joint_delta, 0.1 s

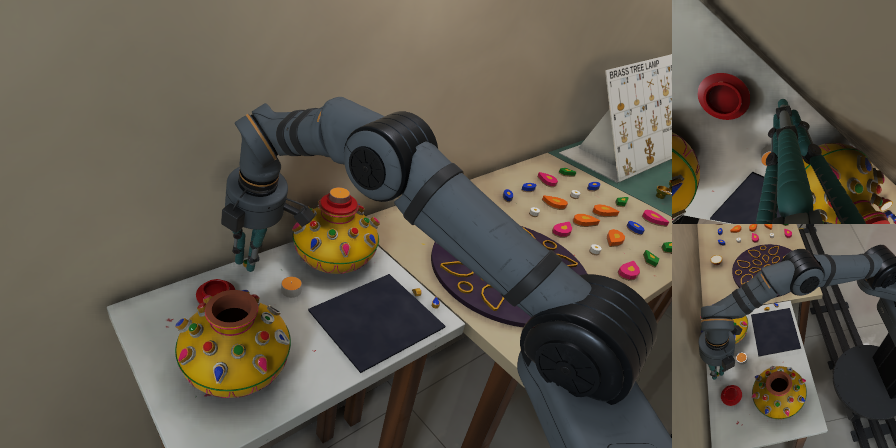R joints 31 -44 63 50 -20 63 -89, 747 38 792, 22 2 -98, 97 -7 22, 15. Torso joints 666. Base. Camera 69 353 1426, 64 -49 -59, -56 -82 7

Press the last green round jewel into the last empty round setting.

R595389445584547465588485 T502 B500500500
